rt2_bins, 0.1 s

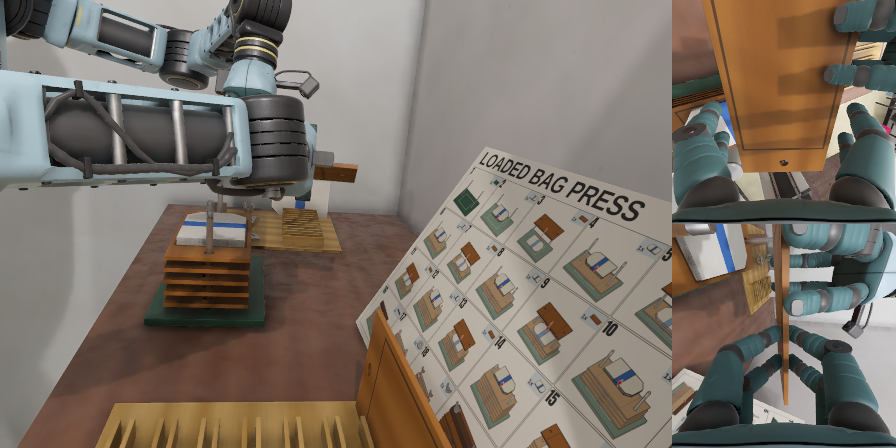R 520 -15 231, 11 97 -22, 2 22 97, 0, tips 19 -7 130, 19 7 130, -19 8 130, -19 -7 130. L 452 37 219, -4 -37 -93, -10 -92 37, 112, tips 19 72 128, 19 -71 128, -19 -71 128, -19 71 128. Base. Camera 517 -639 333, 10 96 -27, 99 -7 10

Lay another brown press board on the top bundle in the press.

0 128 128 128 128 128 128 255 128 128 128 128 128 128 128 128 128 128 128 128 128 128 128 130 127 128 0 128 128 128 128 128 128 128 128 128 128 128 128 128 128 128
